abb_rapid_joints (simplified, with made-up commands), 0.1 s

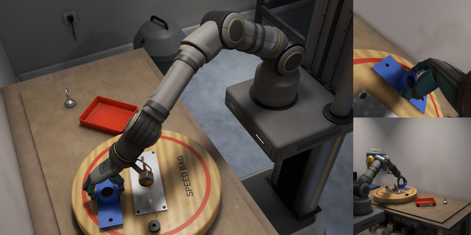R joints -2 49 28 69 -59 45 65, 646 149 956, 0 0 -100, 97 -24 0, 44, tips 13 11 104, 18 67 105, 3 68 105. Torso joints 567. Base. Camera 706 725 1752, -28 -65 -70, -91 42 -2
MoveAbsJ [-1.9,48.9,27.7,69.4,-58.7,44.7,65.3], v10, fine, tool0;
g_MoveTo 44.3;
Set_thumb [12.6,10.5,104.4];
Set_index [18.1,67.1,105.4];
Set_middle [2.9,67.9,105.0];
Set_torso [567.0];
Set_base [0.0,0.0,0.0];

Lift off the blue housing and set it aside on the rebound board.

MoveAbsJ [-2.4,49.3,26.9,70.0,-59.5,43.7,66.6], v60, fine, tool0;
g_MoveTo 29.9;
Set_thumb [13.1,23.4,102.6];
Set_index [17.6,58.0,104.3];
Set_middle [3.1,62.4,104.0];
Set_base [0.0,0.1,0.0];
